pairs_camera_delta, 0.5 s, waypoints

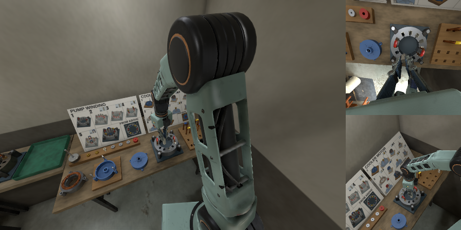R -56 128 685, 0 75 66, 75 -44 50, 13. Base. Camera 695, 0 -74 -67

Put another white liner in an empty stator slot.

position x=-29 y=+24 z=+11 rotation rx=+0.0 ry=-8.1 rz=-6.3 grip=-7 | base forward=+0 left=+0 turn_left=+0.0
